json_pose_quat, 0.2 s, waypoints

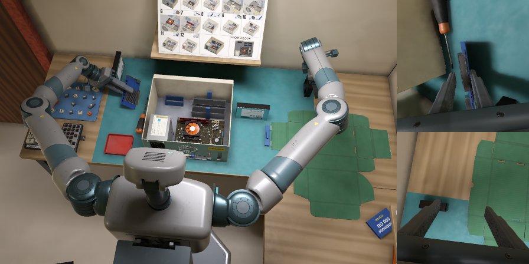R 730 -565 1019, 0 -34 -94, -100 0 0, 96. L 700 293 900, 0 -71 -70, 0 70 -71, 31. Base. Camera -242 -152 2401, 45 5 -89, 10 -100 -1
{"right": {"position": [0.730, -0.565, 1.019], "rotation": [0.122, 0.697, -0.696, 0.122], "gripper": 0.096}, "left": {"position": [0.700, 0.293, 0.900], "rotation": [0.001, 0.000, -0.923, 0.385], "gripper": 0.031}, "base": [0.000, 0.000, 0.000]}

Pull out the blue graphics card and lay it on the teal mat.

{"right": {"rotation": [0.123, 0.699, -0.695, 0.119]}, "left": {"position": [0.701, 0.309, 0.897], "rotation": [0.000, 0.001, -0.924, 0.382], "gripper": 0.051}}
